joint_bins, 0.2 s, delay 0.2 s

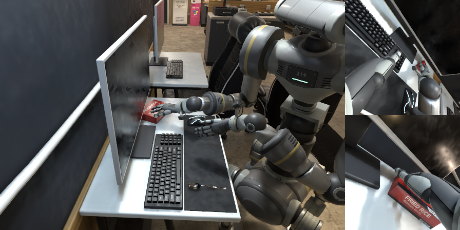R joints -10 11 33 125 -25 -62 60, 363 -532 760, 14 -38 -91, 31 -86 41, 24, tips 58 74 73, 26 106 95, 5 116 98, -17 110 93, -38 92 81. L joints 46 9 -72 122 -151 54 -66, 341 -251 895, -47 -88 -11, -74 33 58, 25, tips 47 -87 63, 22 -121 81, 3 -128 86, -15 -122 82, -33 -101 75. Torso joints 172. Camera 990 207 1380, -58 -62 -52, -73 68 1

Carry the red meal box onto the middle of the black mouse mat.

129 133 129 122 130 129 130 77 128 128 128 128 128 128 128 128 128 128 128 128 128 128 128 128 128 128 127 128 128 128 79 128 128 128 128 128 128 128 128 128 128 128 128 128 128 128 128
